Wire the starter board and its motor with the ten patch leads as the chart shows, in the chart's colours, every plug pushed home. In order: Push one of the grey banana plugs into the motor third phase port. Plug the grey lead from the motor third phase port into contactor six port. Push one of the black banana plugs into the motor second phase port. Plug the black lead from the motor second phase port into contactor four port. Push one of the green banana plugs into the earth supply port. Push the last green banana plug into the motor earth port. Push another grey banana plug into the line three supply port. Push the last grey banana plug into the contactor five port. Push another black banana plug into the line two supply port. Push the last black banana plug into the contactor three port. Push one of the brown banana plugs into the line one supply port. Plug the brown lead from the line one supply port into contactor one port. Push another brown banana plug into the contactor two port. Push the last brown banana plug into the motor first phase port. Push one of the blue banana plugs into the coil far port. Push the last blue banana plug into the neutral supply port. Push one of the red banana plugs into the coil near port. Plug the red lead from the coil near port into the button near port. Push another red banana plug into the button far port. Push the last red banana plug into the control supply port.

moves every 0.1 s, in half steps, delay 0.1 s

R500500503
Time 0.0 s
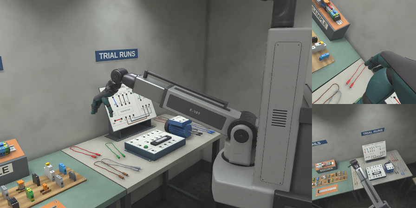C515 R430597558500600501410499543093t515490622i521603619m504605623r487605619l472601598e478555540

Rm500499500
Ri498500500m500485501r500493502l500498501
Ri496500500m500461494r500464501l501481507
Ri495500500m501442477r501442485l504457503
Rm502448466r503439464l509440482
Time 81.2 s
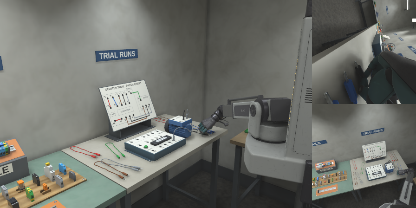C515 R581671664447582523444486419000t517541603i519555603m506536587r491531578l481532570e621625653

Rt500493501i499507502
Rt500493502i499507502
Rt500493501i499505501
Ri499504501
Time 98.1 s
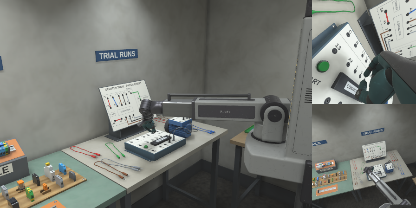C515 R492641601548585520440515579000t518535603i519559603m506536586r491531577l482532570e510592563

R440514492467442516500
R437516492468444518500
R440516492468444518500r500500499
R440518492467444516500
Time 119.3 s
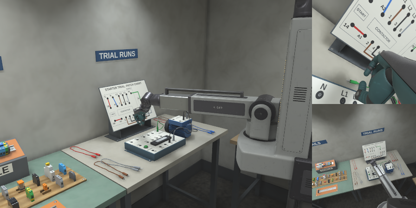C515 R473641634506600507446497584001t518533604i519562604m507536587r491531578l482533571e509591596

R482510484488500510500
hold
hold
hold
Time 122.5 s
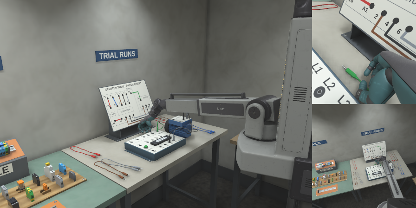C515 R480664656501595469409514540000t517534604i519562604m507536587r491531578l482533571e522610644

R490518490t500499500
R495520494
R497520497
R500518497
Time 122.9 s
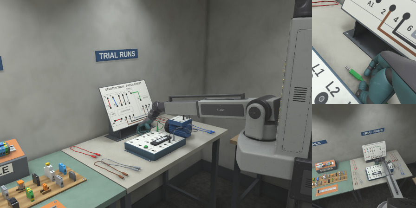C515 R477669653501595470410514541001t517533604i519562604m507536587r491531578l482533571e520614642

R503516497
R503514497
R503512497t500501500i500499500
Rt500504500i500496500
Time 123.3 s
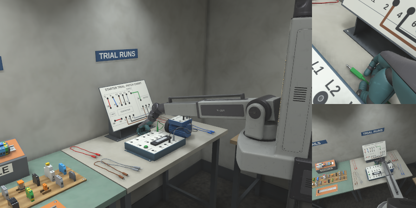C515 R477671653502595470410515541000t517534604i519562604m507536587r491531578l482533571e520616642

hold
Rt500503500i500497500
Rt501502500i501497500
Ri501497500
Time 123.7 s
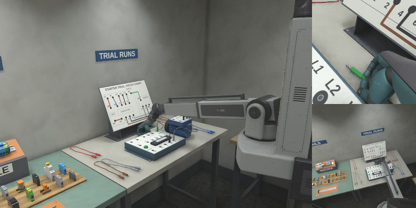C515 R478672653502595470410515541000t517539603i519557602m507536587r491531578l482533571e520617642

Rt500501501i500497500
Rt500501501i500496500
Rt500501501
Rt501499501i500500501
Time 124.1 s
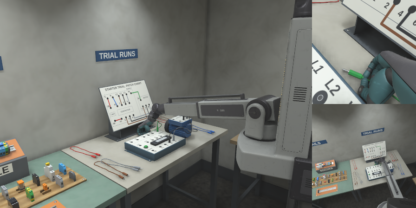C515 R477672653502595470410515540000t517542603i519555603m507536587r491531578l482533571e520617642

Rt501500500i501498499m500500499r500500498l501500499
Rt501502498i501495497m500499496r500499496l501499497
Rt501504497i501494496m500498496l502499496
R503500497m500498496r500499496l502499496
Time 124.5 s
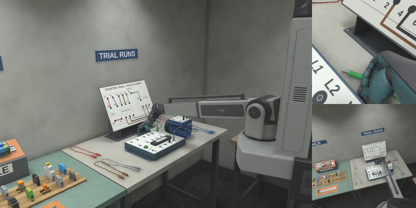C515 R477672653502595469410515540000t517542602i520554603m507536585r492531576l482532569e520617642

R503492497m500498496r500499496l502500496
R503482497m500498496r500499496l501499496
R503472497m500499496r500499496l501499496
R502470499t501503499i501495497m500499496r500499496l501499496
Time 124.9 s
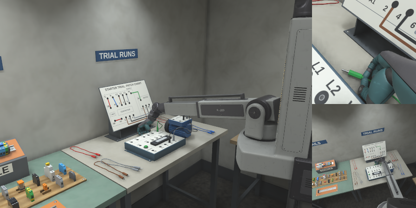C515 R478669653502595470410515541000t517542602i520554602m507533580r492530572l483531563e520615642

R500474500m500499496r500499496l501500496
R498484501m500499496r500499496
Rt501504498m500499496r500499496l500500498
Rm500499496r500500496l500500498
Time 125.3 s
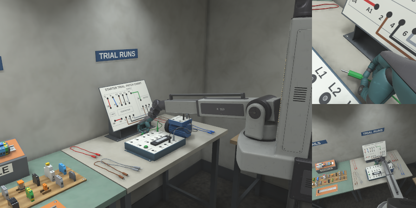C515 R478665653501595470410514541000t517542602i520554603m507532575r492528568l484531559e521611641

Ri501494496m500500497
Rm500500497r500500497
Rm500501498r500500497
Rt501505498m500501498
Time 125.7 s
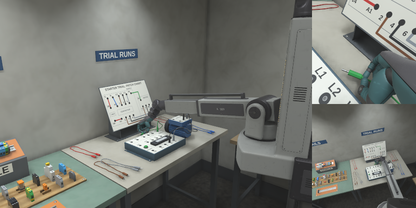C515 R478665653501595470410514541000t518542602i520553603m507532571r492528565l483531557e520611641

R500496500
R500474500
R506448501503502497500
R521428501518506491500
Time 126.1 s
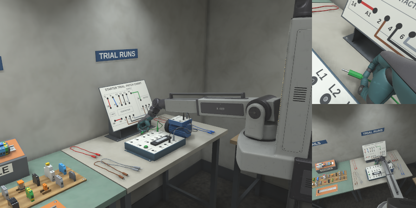C515 R478661653501596470410514541000t518542602i520553603m507533570r492528564l483531556e521609641

R540418501535508482500
R560418501546512478500
R575424501554514474500
R584430502555516473500
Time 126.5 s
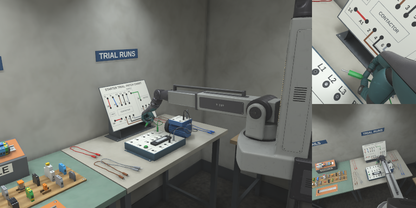C515 R489644654512599496415513552000t517542602i520553603m507533570r492528564l483531556e524593630

R588436504556516470500
R590442507556516470500
R592446505556516470500
R593450507556516470500
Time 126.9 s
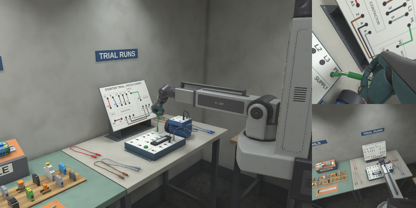C515 R509630656533589532424504565000t518542602i520553603m507533570r492528564l483531556e533584610

R592456508554516472500
R584466509545512476500
R575478507533508481500
R553504506520506489500
